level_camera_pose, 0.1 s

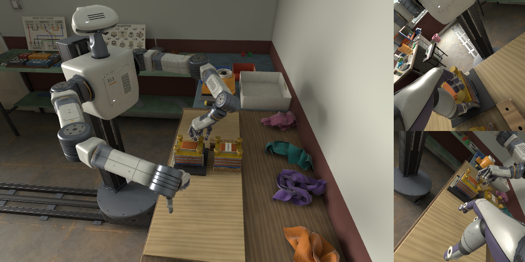R -88 664 514, 0 100 1, 11 -1 99, 96, tips 15 -10 123, 24 103 125, 6 105 125, -10 40 66, -21 39 60. L 7 675 832, -1 100 0, 100 1 -10, 30, tips 15 -24 124, 25 -69 125, 6 -69 125, -10 -42 57, -22 -41 52. Base. Camera 807, -1 61 79, 100 2 0
R478666379500600501511499599096t500500500i500500500m500500500r500500500l500500500 L502669458499600500600501490030t500500500i500500500m500500500r500500500l500500500 B500500500

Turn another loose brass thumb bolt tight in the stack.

Ri500502500 L502669458499600500600501506035t500502500i499498500m500497500r500502506l500501504
